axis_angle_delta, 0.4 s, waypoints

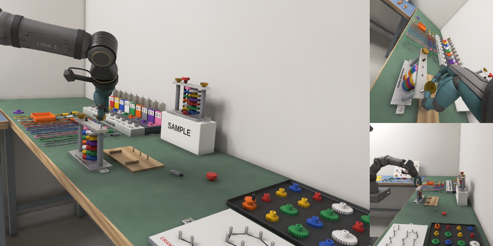R 568 -152 141, 0 0 -100, 50 86 0, 11, tips 14 22 91, 15 55 92, 5 37 53. Base. Camera 219 -946 333, 61 76 -22, 79 -61 7

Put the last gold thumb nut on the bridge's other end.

position: -0.1 -0.1 -0.4; rotation: 0.09 0.59 0.80 0.8; gripper: 0.0; thumb: 0.0 0.6 -0.2; index: 0.1 -0.7 -0.3; middle: 0.0 0.0 0.1
base: 0.0 0.0 0.0
